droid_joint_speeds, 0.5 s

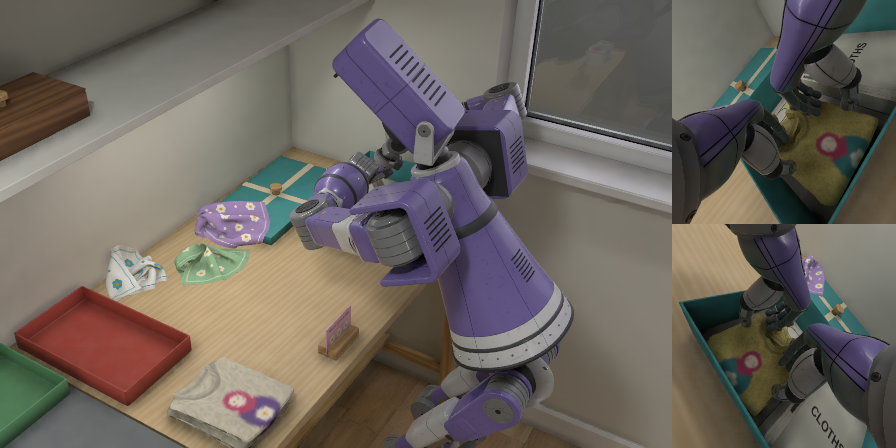R joints 102 83 -100 112 75 -44 7, 419 -347 61, -19 -9 -98, 88 43 -21, 30, tips 15 24 124, 21 69 125, 4 69 125, -12 70 122. L joints 90 -16 -88 69 37 -76 64, 440 -254 56, -12 6 -99, -90 42 14, 30, tips 15 -25 124, 21 -70 125, 3 -69 125, -12 -70 121. Torso joints 424. Base. Camera -515 1331 1281, 44 -70 -55, -85 -53 0

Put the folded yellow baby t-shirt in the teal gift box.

[0.02, -0.06, 0.10, -0.15, 0.16, 0.14, -0.15, 0.69, 0.000, 0.000, 0.000, 0.000, 0.000, 0.000, 0.000, 0.000, 0.000, 0.000, 0.000, 0.000, 0.07, 0.03, 0.06, 0.00, -0.03, 0.00, -0.02, 0.69, 0.000, 0.000, 0.000, 0.000, 0.000, 0.000, 0.000, 0.000, 0.000, 0.000, 0.000, 0.000, 0.000, 0.000, 0.000, 0.000]
